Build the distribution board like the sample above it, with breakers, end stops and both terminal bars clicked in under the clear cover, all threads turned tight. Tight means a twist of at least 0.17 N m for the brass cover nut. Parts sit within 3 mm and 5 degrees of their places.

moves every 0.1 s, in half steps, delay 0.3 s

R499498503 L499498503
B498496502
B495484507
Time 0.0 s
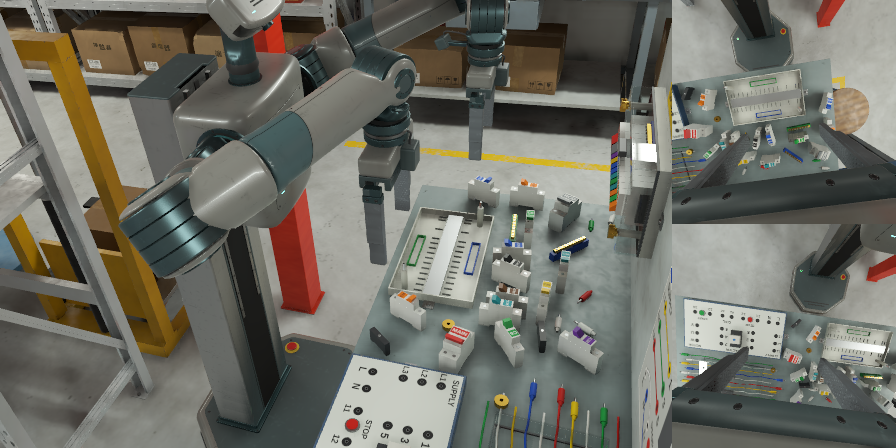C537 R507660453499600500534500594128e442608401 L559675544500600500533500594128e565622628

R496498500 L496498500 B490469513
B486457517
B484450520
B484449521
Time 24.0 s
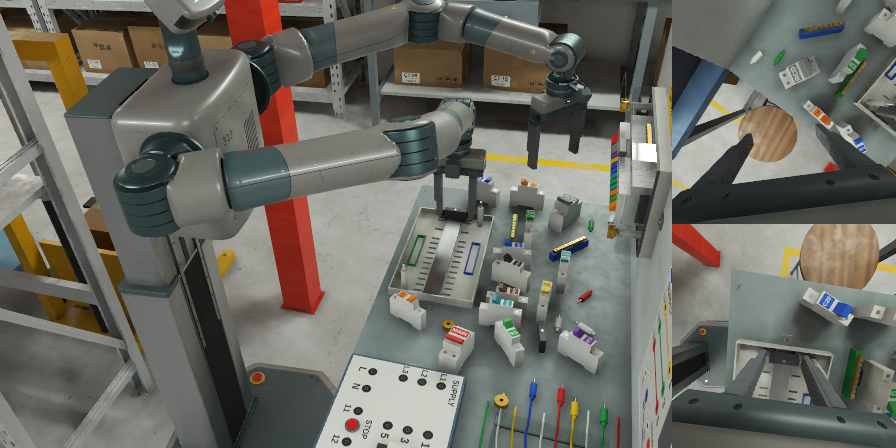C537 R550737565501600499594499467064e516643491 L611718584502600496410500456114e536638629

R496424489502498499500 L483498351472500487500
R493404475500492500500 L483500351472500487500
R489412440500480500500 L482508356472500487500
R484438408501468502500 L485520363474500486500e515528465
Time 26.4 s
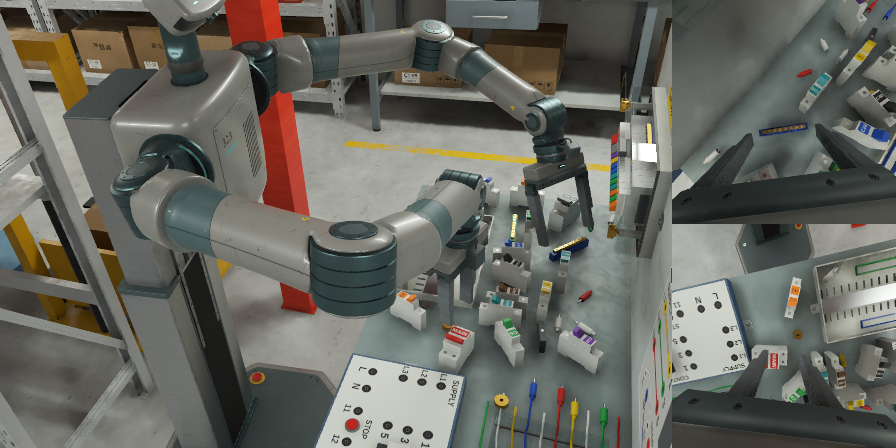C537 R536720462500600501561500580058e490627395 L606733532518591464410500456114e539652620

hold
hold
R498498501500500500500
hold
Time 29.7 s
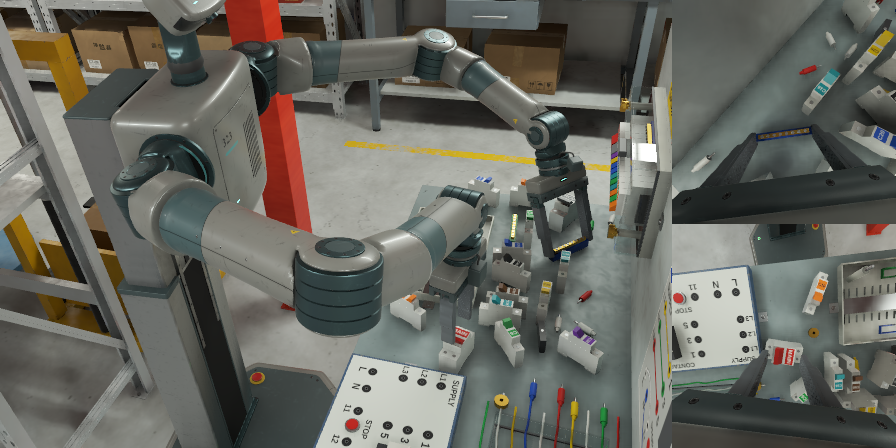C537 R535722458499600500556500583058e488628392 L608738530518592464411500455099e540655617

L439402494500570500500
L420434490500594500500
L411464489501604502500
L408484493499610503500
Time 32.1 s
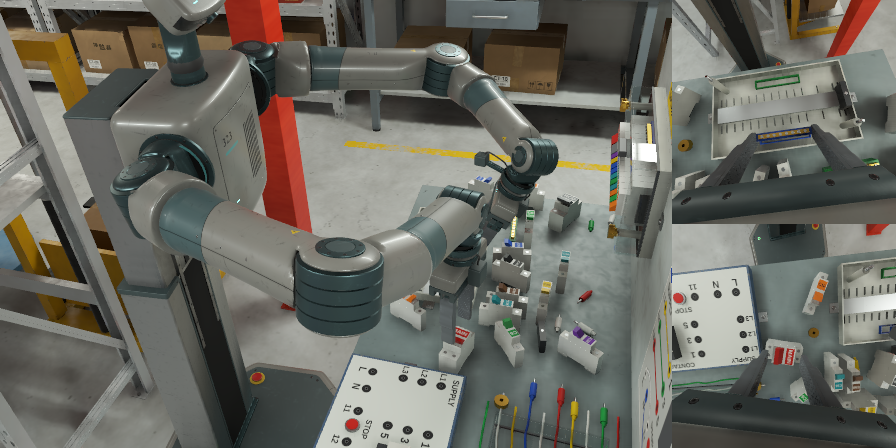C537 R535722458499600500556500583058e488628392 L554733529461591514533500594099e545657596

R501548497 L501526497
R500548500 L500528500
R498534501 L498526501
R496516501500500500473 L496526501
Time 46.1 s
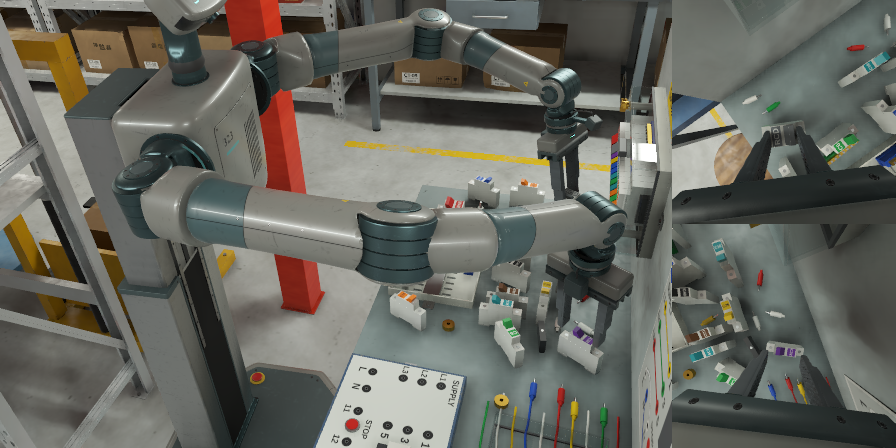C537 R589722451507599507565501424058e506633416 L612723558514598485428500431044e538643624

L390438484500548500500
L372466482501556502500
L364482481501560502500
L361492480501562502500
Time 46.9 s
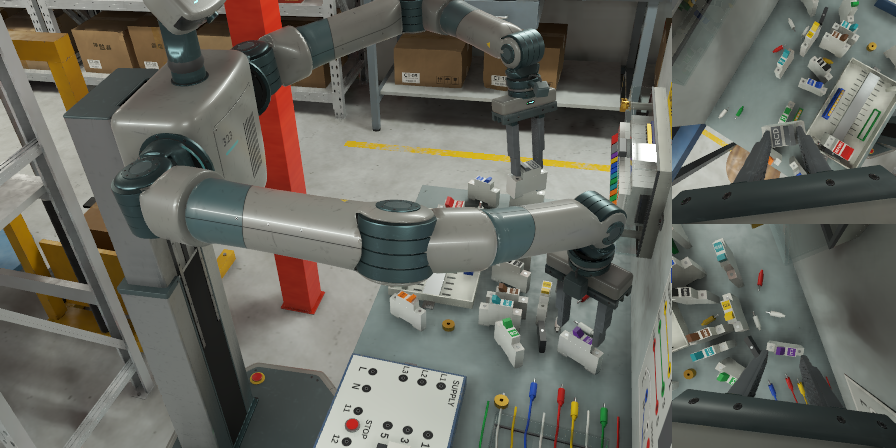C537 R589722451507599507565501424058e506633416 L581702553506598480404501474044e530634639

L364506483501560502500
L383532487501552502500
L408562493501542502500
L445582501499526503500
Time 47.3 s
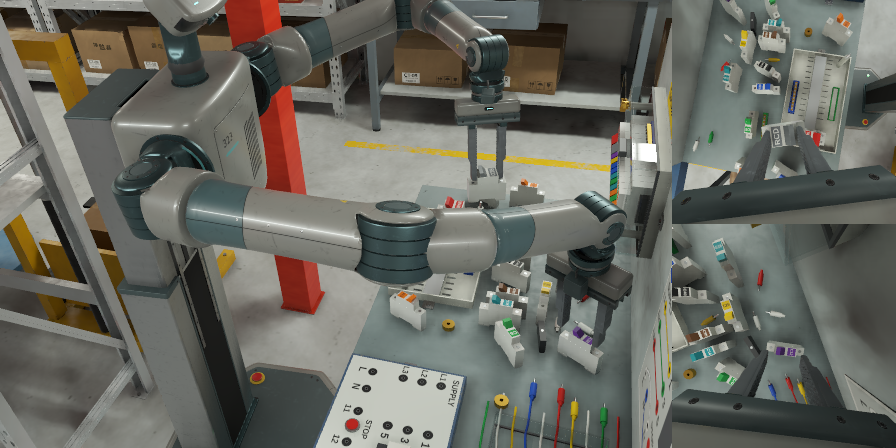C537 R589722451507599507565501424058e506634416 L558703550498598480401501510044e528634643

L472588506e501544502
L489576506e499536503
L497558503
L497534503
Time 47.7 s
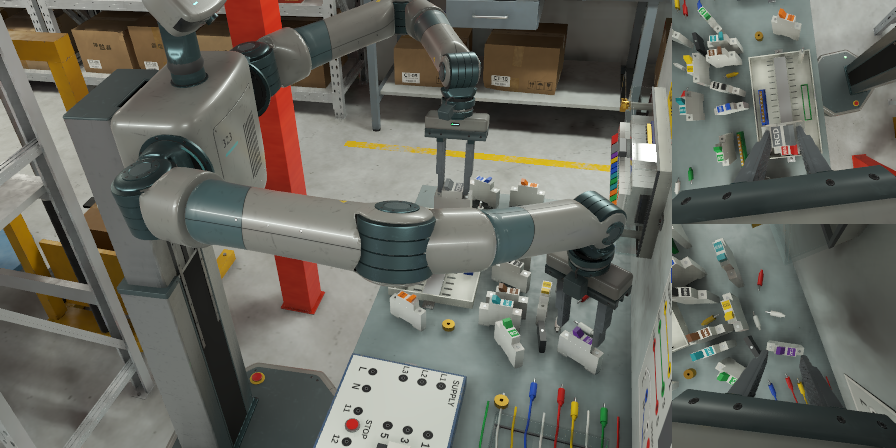C537 R589722451507599507565501424058e506634416 L545713549493598481405500532044e527641644

hold
hold
hold
hold
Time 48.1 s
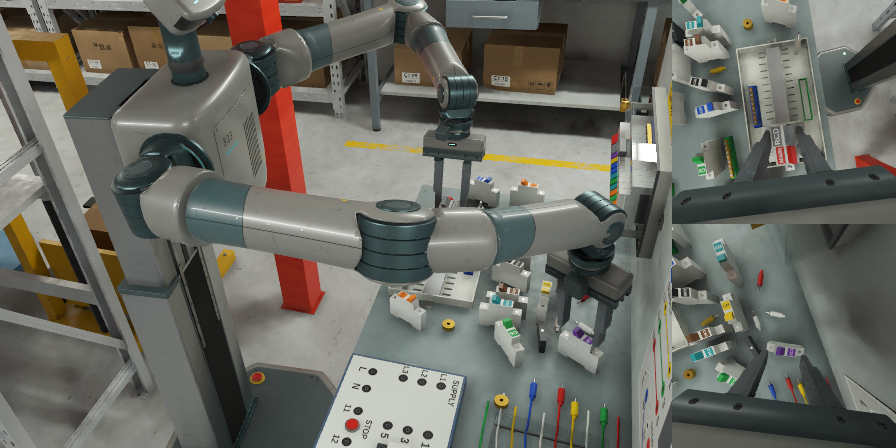C537 R589722451507599507565501424058e506633416 L544723550492598480406499533044e527644645

R497514499 L501510504501500497500
R499532498 L505522507
R499546498 L503530508
R500546500 L501530504
R500532500 L498528501
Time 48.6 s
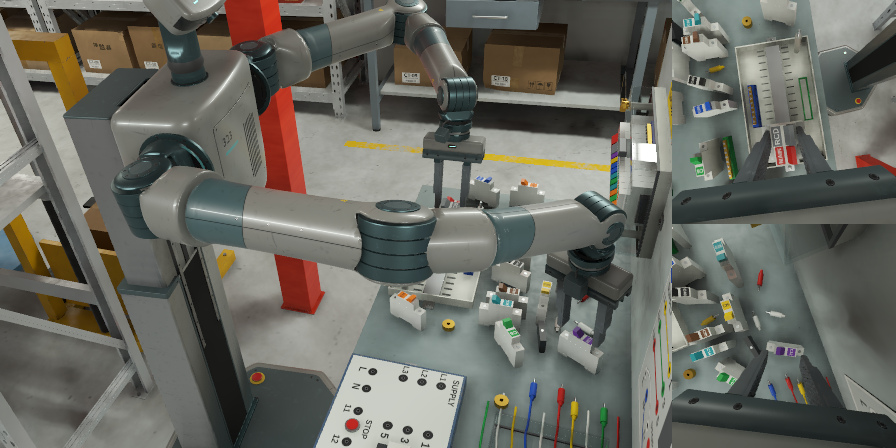C537 R589723451507599507565501424058e506635417 L545724550493598481406500533044e527645645

R500516500499502498473 L497526499
R497504499 L497524497
L497530497
L497532497
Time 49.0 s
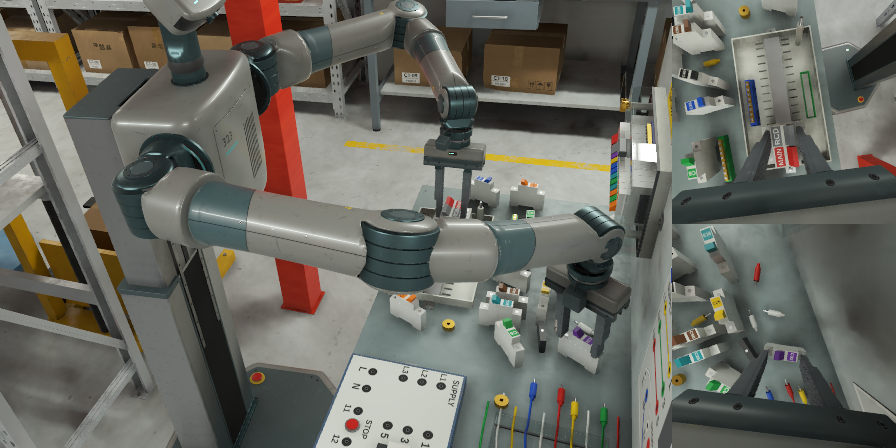C537 R589730451507599507565501424058e507639418 L545729551493598481405500533044e527647645

L499530496
L497518499
L497508499
L498502501
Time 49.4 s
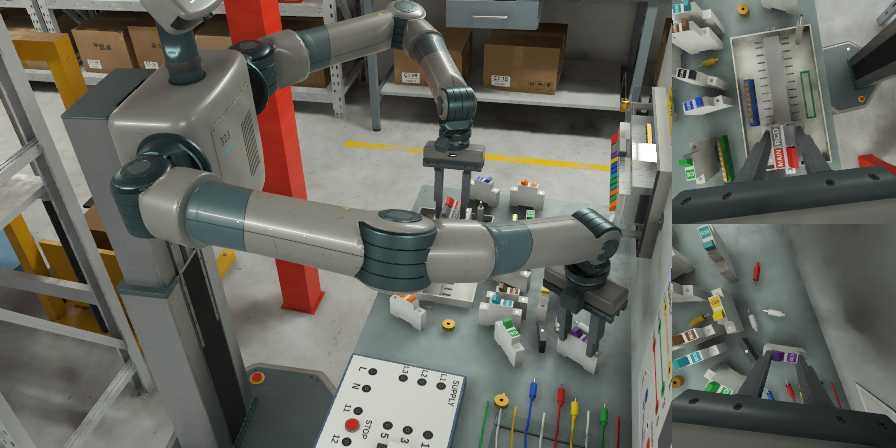C537 R589730451508599507565500424044e507639418 L545729551494598481405500533045e527648644

L498498501
L498496501
R497500499500500500500
hold
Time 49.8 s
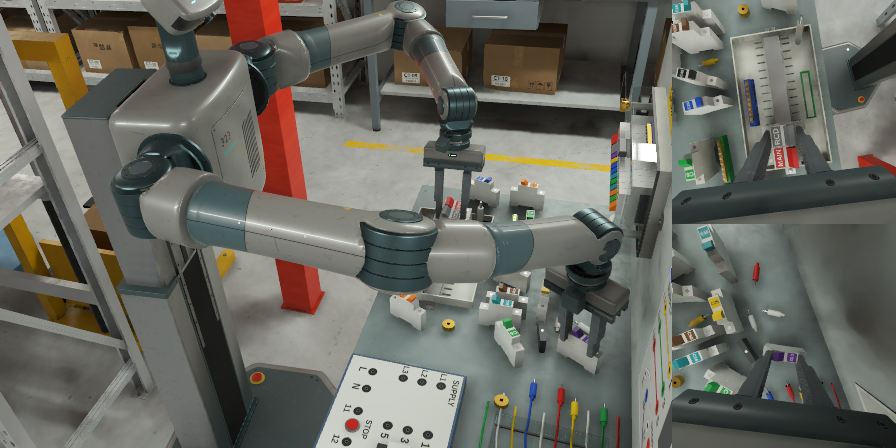C537 R589730451507599507565500424044e507639418 L545729551494598480405500533044e527648645

hold
hold
R496482499 L499496498500500500514
R496458499
R497420499
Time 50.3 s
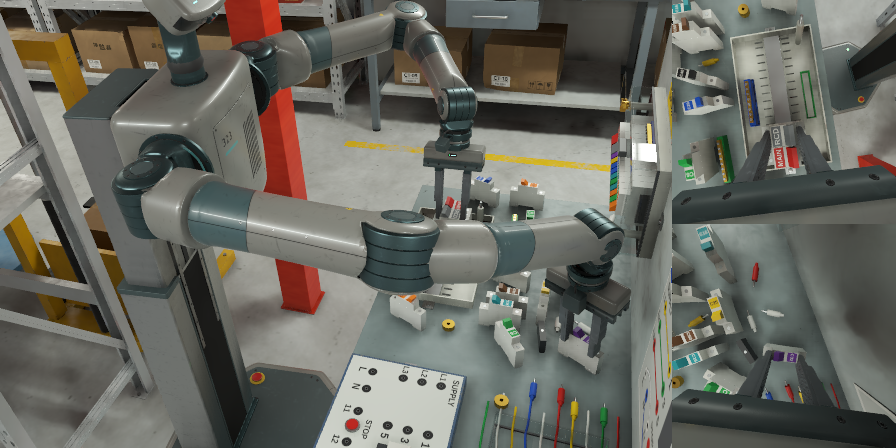C537 R590730451507599507565500424044e507639418 L545729551494598480405500533044e527648645

R495394504500498500500 L496496499
R483386525500494500500 L496480499
R468398552500490500500 L499460503e502474499
R451432583500486500500e498448511 L511434517503504497500e496462508
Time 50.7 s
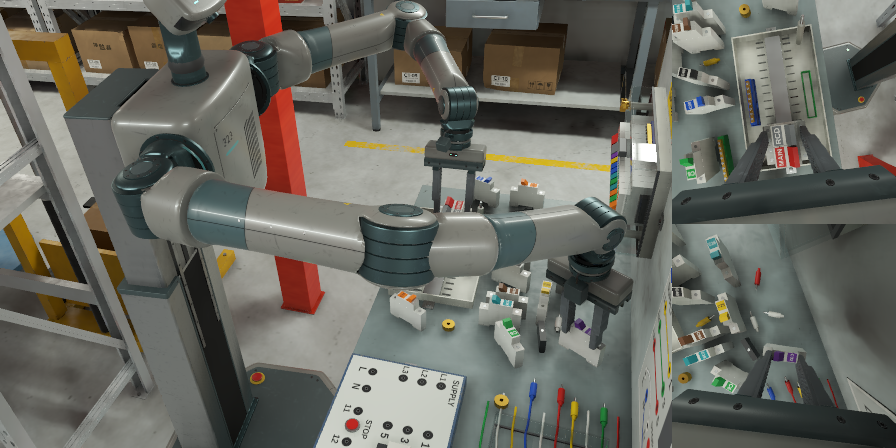C537 R590720451507599507565500424044e506633417 L545729551493598480405500533058e527648645

R439464603500482500500e502460516 L525422536505510496500e490458514
R433486615501480502500e506472523 L546434562509516495500e483466523
R432494620503480501500e511480530 L564460585511522494500e482478528
R432498620503480501500e515486535 L576482600512526492500e475488526
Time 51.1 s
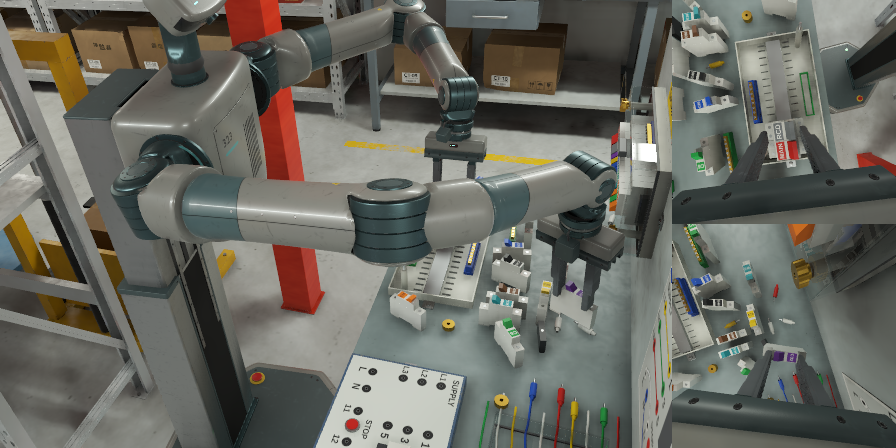C537 R583707463507599507570500429044e505623417 L547720554494598482406501535058e525642647

R432498620502480499500 L581494607514528491500
R431498620500480500500 L581498609514528493500
R430496619500478500500 L581498607514528493500
R430496619501478502500 L578500604514526493500
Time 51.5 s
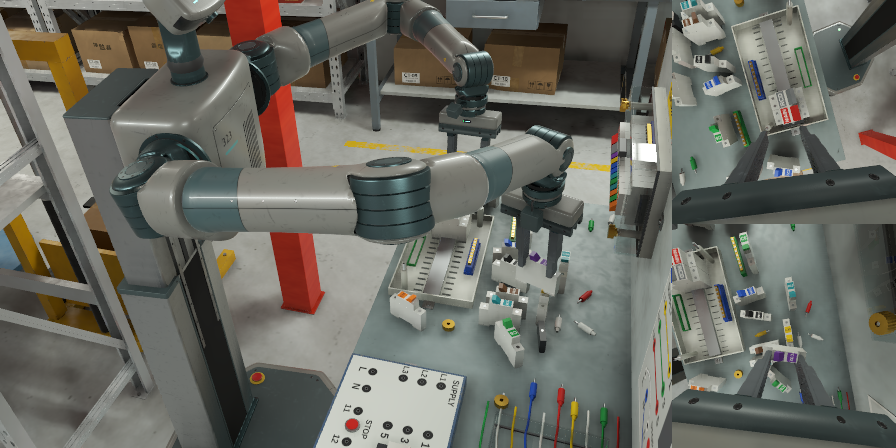C537 R572707484506599508578500438044e506619422 L559715569496599488412502548058e521639652

R432496618503480501500 L573502597514526493500
R432498618503480501500 L557508577511520494500
R432498618502480499500 L539514554509514497500e503502497
R432498618500478500500 L519512529e504498494
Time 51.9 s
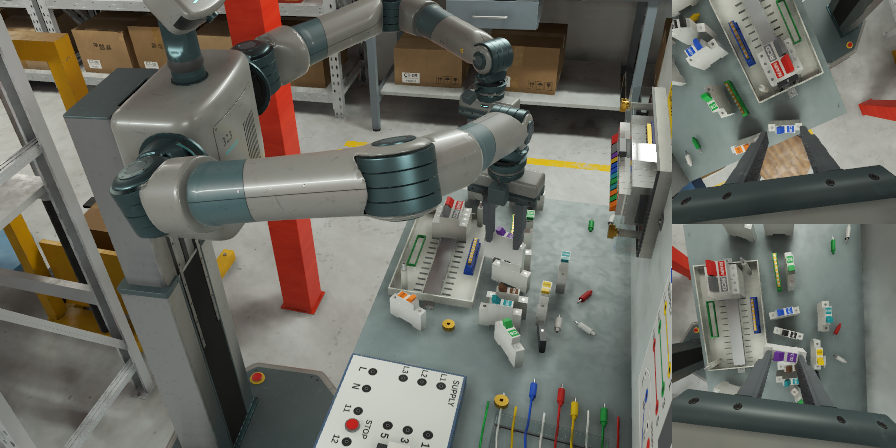C537 R561707504505600509585500448044e509616431 L573716587498600496421501561058e519639655

R432502618500480500500e518494587 L508506512
R436518612500480500500
R443534603502482499500
R457560581
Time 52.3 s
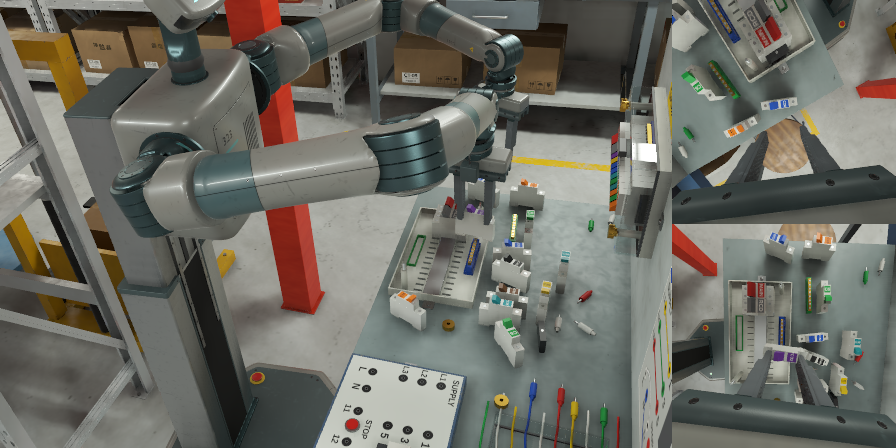C537 R550707525504600509591500458044e513615444 L578718595499600500425500566058e519639655

R472574557503492501500
R486570533
R493558515
R497534503
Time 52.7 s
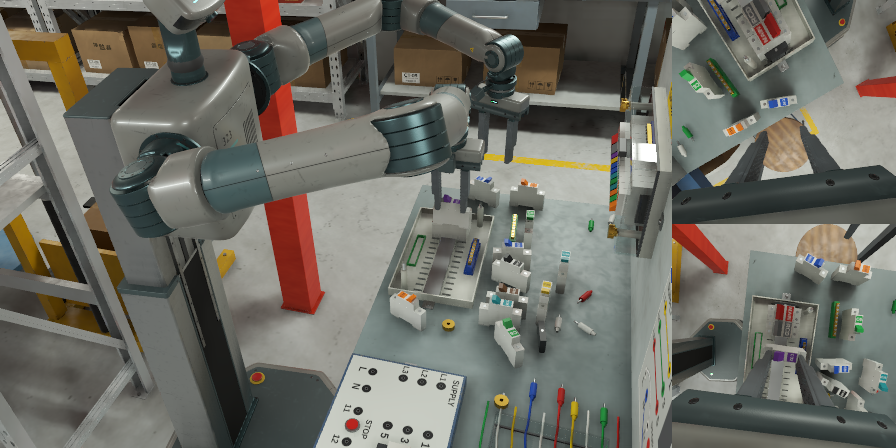C537 R542716540503599510594500466044e516619456 L578718595500600500425500566058e519639654

R496514501
hold
hold
hold
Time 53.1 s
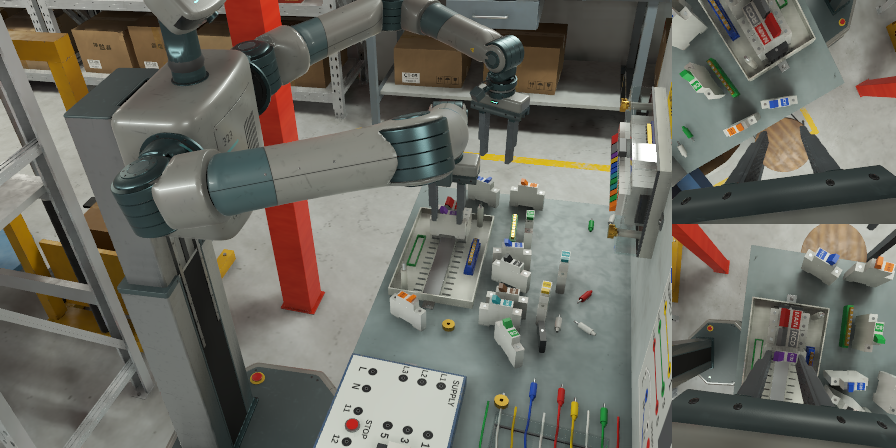C537 R542723542502599510594501467044e517625459 L578718595500600500425499566058e519639654

hold
R498510501499500498500
R499520503499498496500
R499528503
R500528500
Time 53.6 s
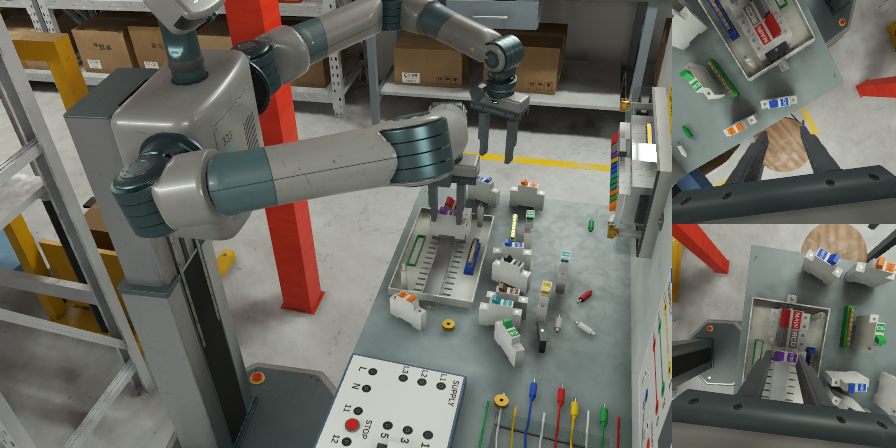C537 R542724542503599510594501467044e517625459 L578718595500600500425499566058e519639654

R499526498
R497526499
R498524501
R496528501
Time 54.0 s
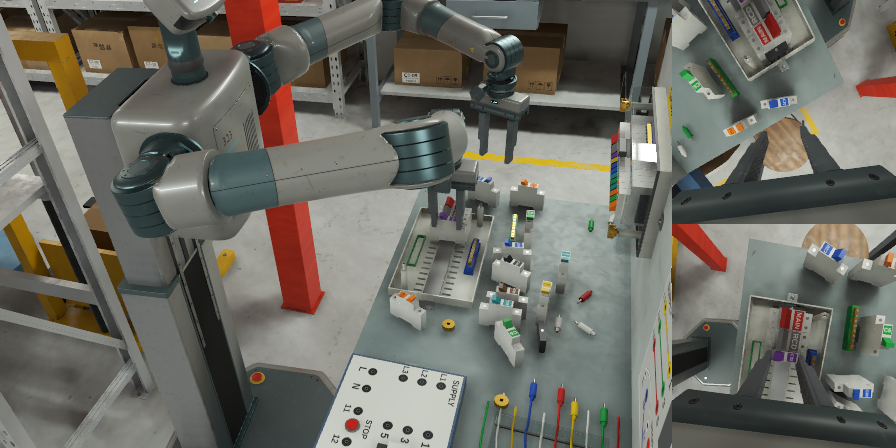C537 R542729542504599509595499468044e517628461 L578718595500600500425499566058e519639654

R496530501
R496528501
R496518499
R496508499
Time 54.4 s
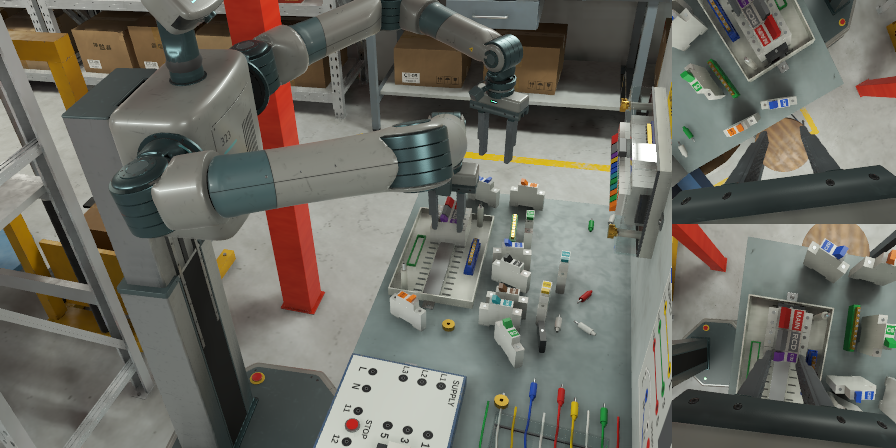C537 R542729542504599510595500468044e518629461 L578718594500600500425500566058e519639654

R496502499
R496496499
hold
hold
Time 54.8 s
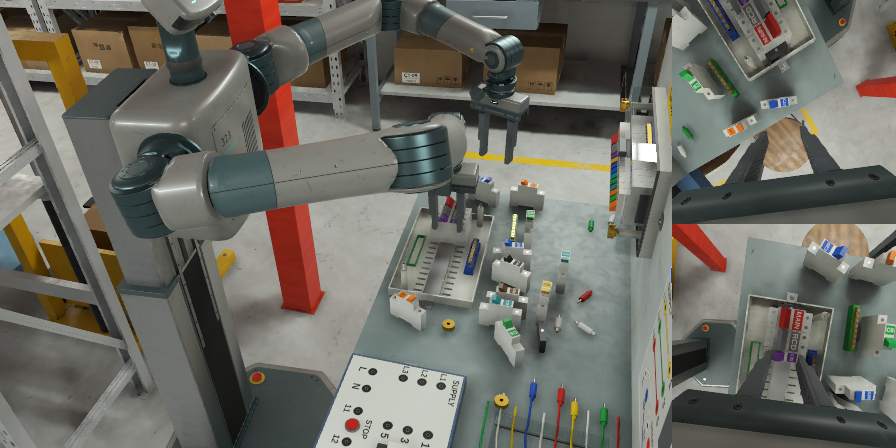C537 R542729542504599510595499468044e517629460 L578718595499600500425499566058e519639654

R496494499
hold
hold
R496496499500500500514
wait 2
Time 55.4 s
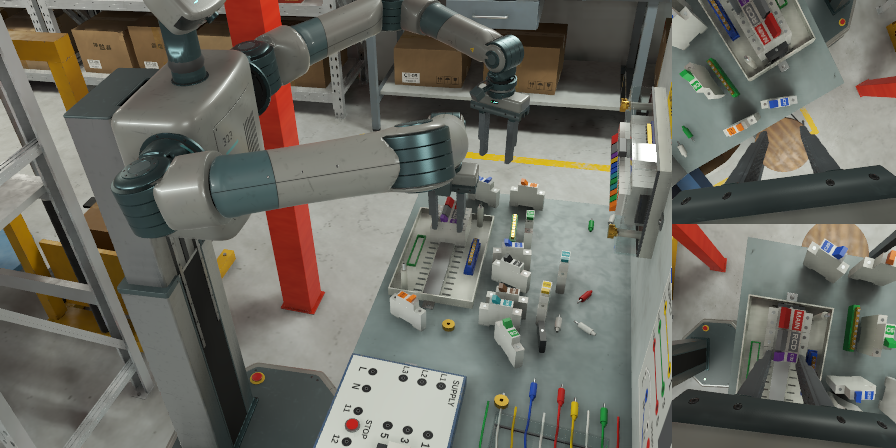C537 R542729542504599510595499468044e517628460 L578718595500600500425499566058e519639654

hold
R499488496
R499470498
R503444490499496498500e495464498
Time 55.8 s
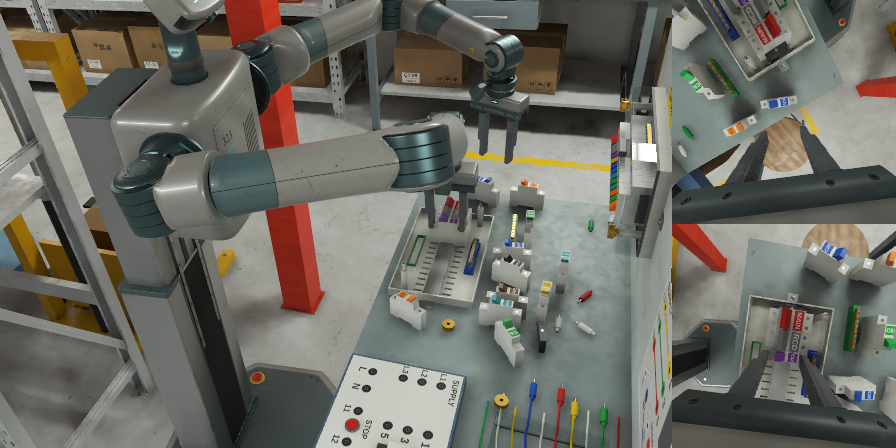C537 R542729543504599510595499468058e517628460 L578718595500600500425500566058e519639654

R512422479497486499500
R528426454495468498500
R550450427495446498500
R566478404492430496500
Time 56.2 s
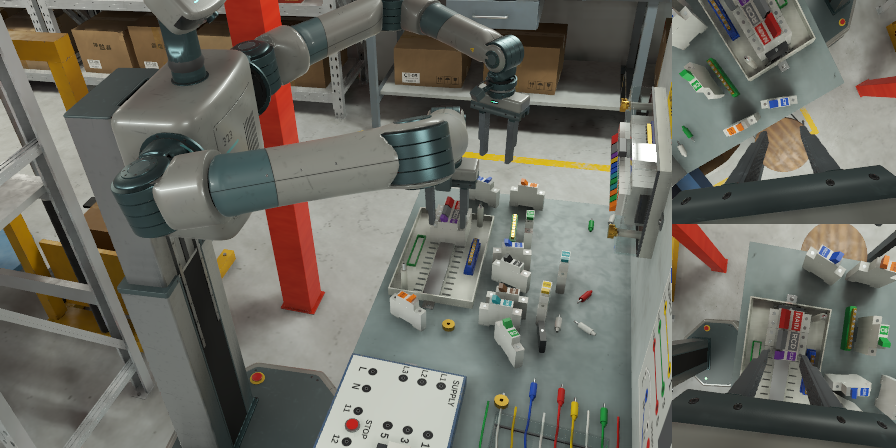C537 R543723542504599510595499469058e517623459 L578718595500600500425499566058e519639654

R575494390492420496500
R577500388492418496500
R577500388492416496500
R575500388493416498500
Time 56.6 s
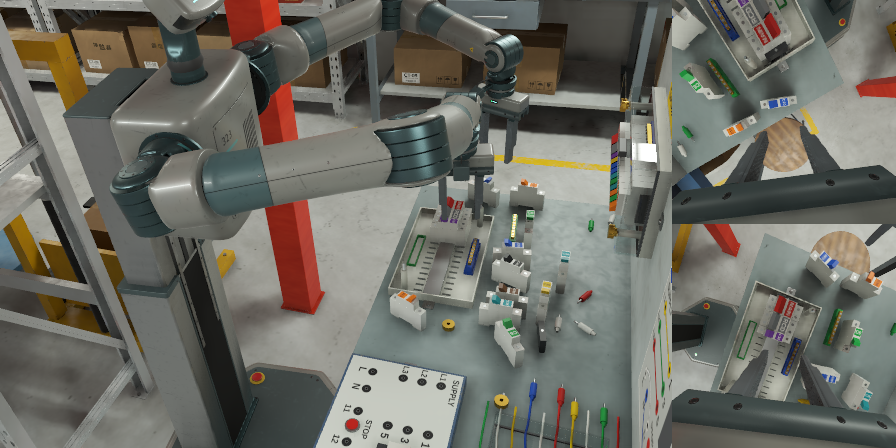C537 R552716530503600508600497500058e515623449 L578718595500600500425500566058e519639654

R575498388493416498500
R577500388493416498500
R577500390493416498500
R572504393493420498500
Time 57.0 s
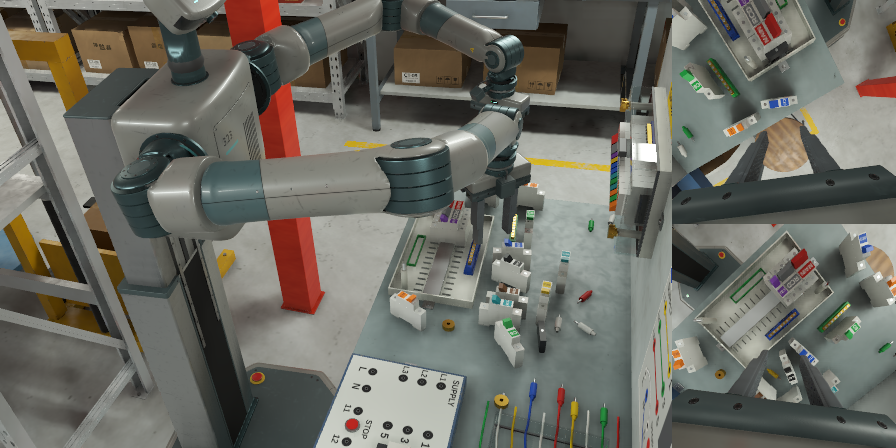C537 R565716511501600505588497547058e514628440 L578718595500600500425500566058e519639654

R567512402496426499500
R551522422496442499500
R531532451497464499500
R513532476497482499500
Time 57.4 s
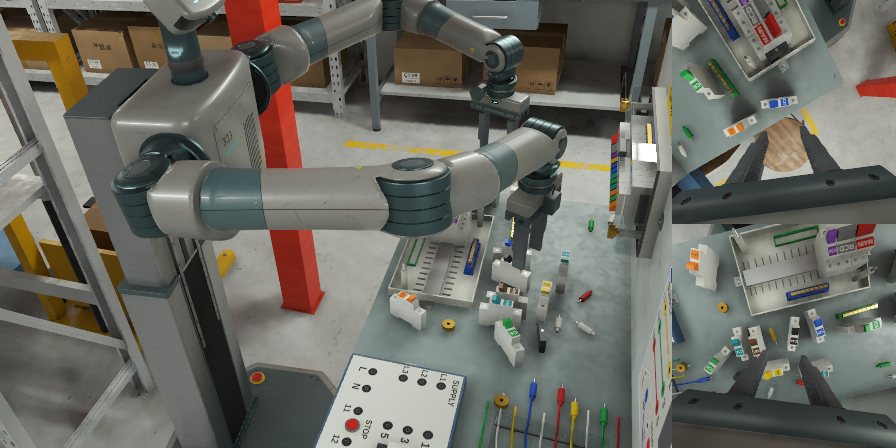C537 R578716493499600502557499582058e514633437 L578718595500600500425500566058e519639654

hold
hold
hold
hold
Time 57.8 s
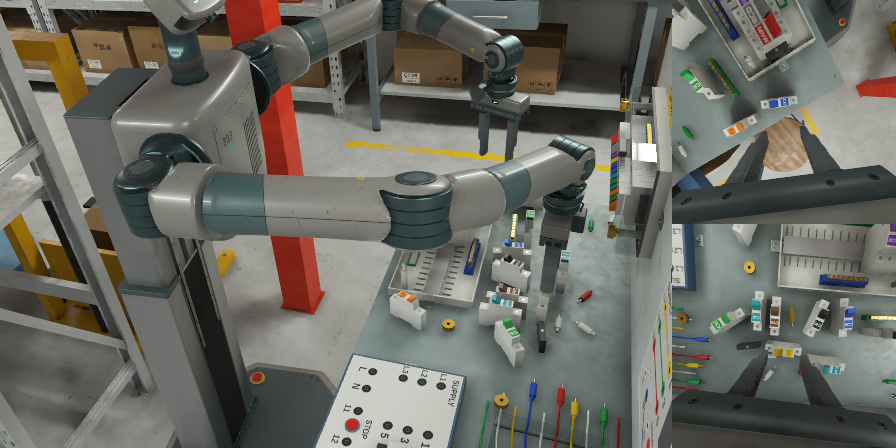C537 R584721485499600500538500592058e515638437 L578718595500600500425499566058e519639655

R497516497
R499534496500498500500
R499548496
R499548498
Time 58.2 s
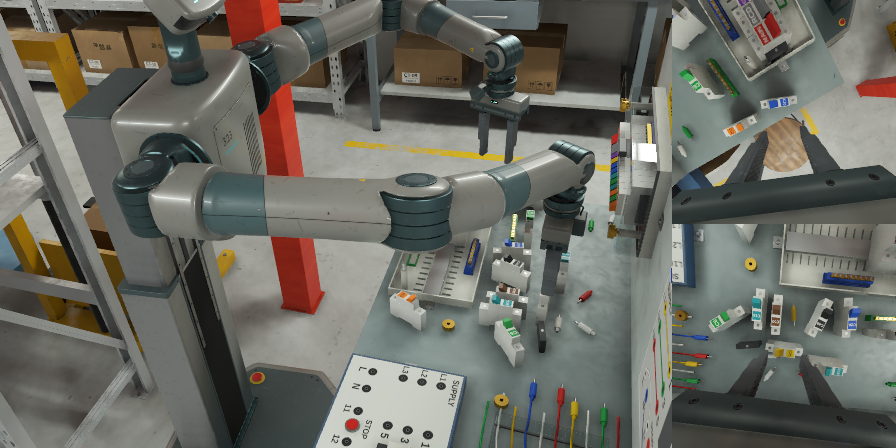C537 R584722485499600500538500593058e515638437 L578718595500600500425500566058e519639655

R497534499
R496516499
hold
hold
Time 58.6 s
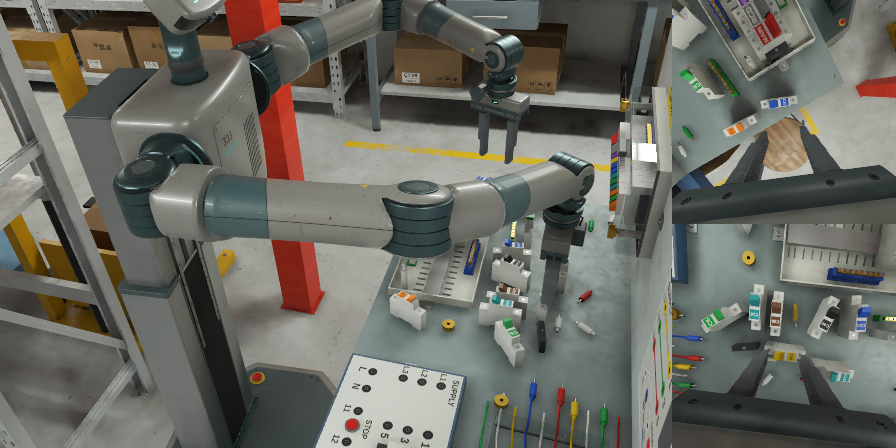C537 R584730485499600500537500593058e515643439 L578718595500600500425499566058e519639654

hold
R497498499500500500473
hold
hold
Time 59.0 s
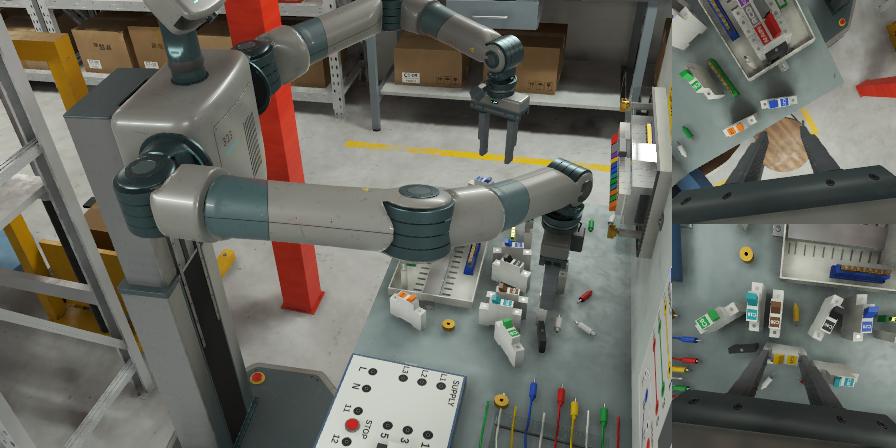C537 R584731485499600500537500593058e515643438 L578718595500600500425499566058e519639655

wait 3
R497480499
R496456499e501474502 Le504504494
R492422503502504499500e499454498
R484396510500512500500e495434498
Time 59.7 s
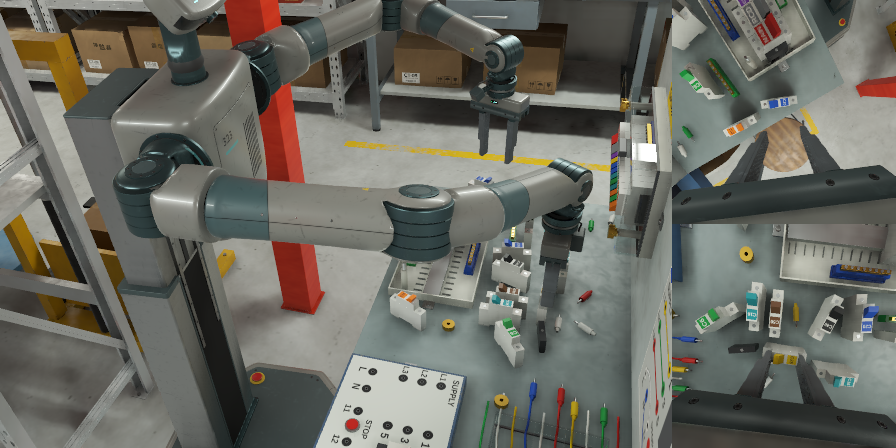C537 R584731485499600500537501593044e515643439 L578718595500600500425499566058e519639654

R468392530500528500500
R449402554500548500500
R430432576500566500500
R417458589500578500500
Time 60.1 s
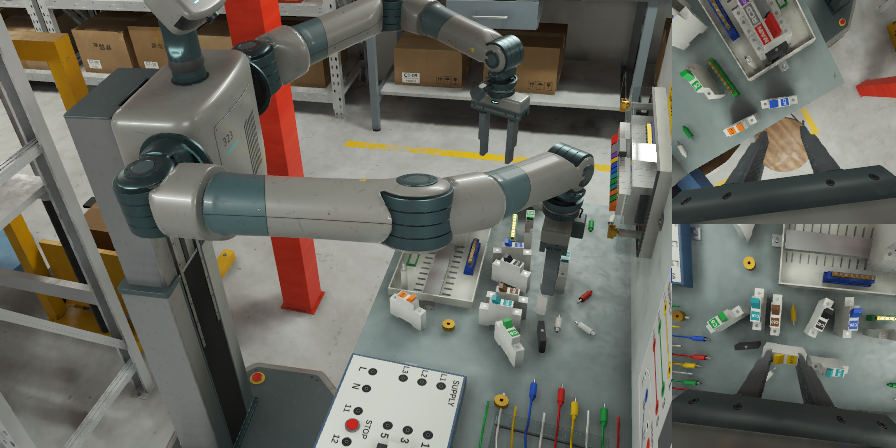C537 R583719486499600500541500591044e514633437 L578718595500600500425499566058e519639655

R411480596501584502500
R408492599501586502500
R409496601501588502500
R409496601501588502500
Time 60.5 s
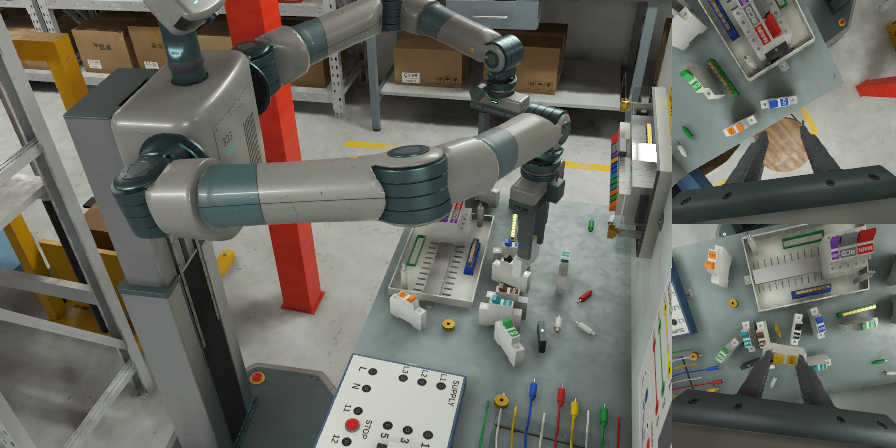C537 R572708499500600500572500570044e513623439 L578718595500600500425499566058e519639655

R409498601503588501500e504466560
R408502599501586502500e505470566
R413516595500582500500e505476573
R423534589500574500500
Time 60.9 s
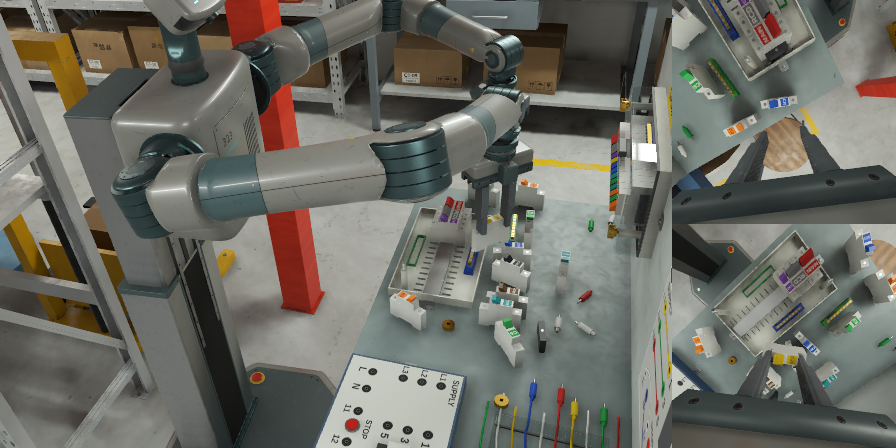C537 R557707516500600500597501526044e514618447 L578718595500600500425499566058e519639654

R442558570500556500500
R462574550503538501500
R480570528503522501500
R492556513502510499500
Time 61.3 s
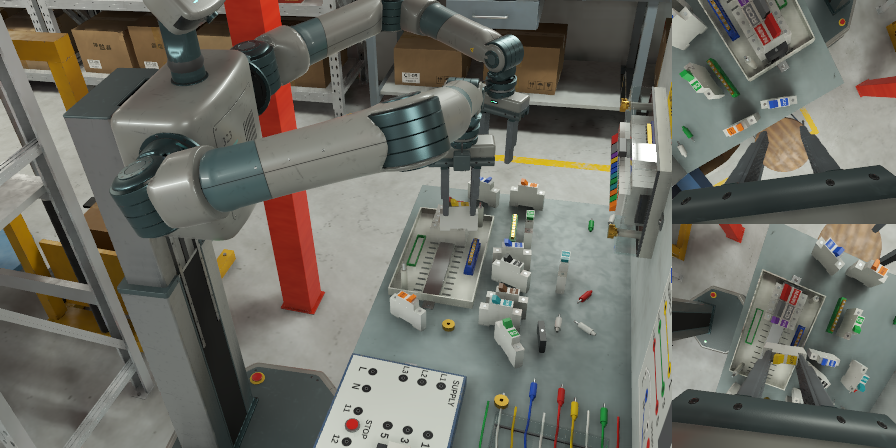C537 R544711532500600499598500480044e515615459 L578718595500600500425500566058e519639654

R496534506
hold
hold
hold
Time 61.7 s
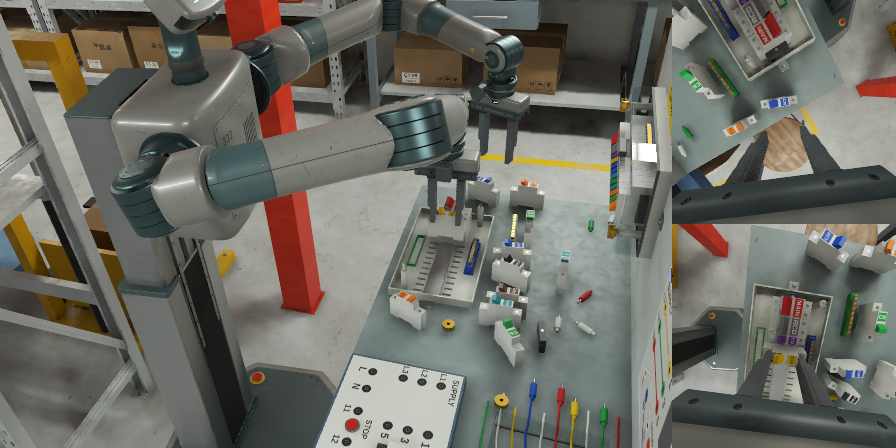C537 R540723537499600500594501467044e516621463 L579718595500600500425499566058e519639654

hold
hold
hold
R497496497
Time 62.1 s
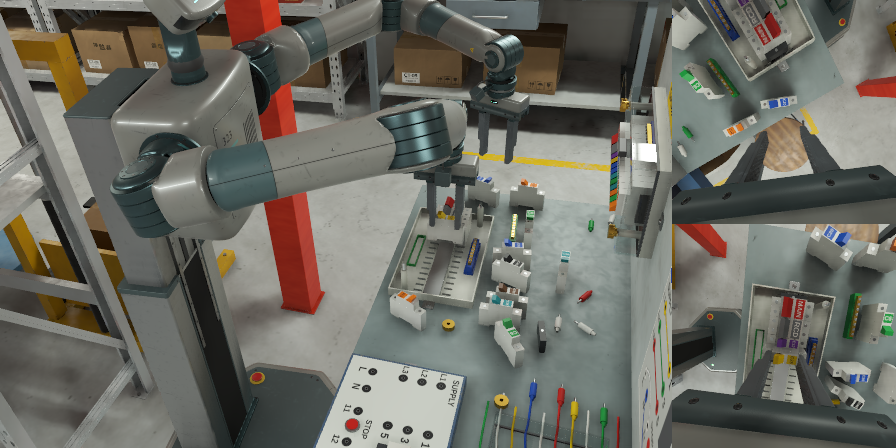C537 R540724538500600500594501467044e516622463 L578718595500600500425499566058e519639654

hold
hold
R499498496
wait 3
R499510503
R500522506499500498500
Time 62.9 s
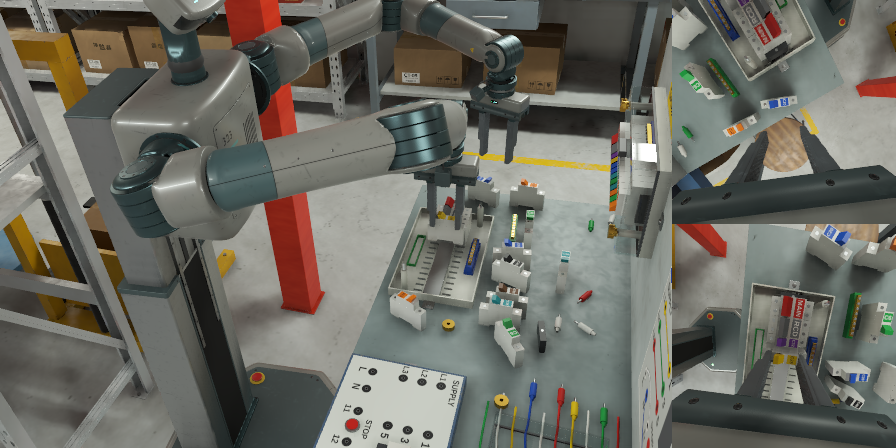C537 R541724537499600500594501467044e516622463 L578718595500600500425499566058e519639654

R499530509
R499528504
R498526501
R497526499
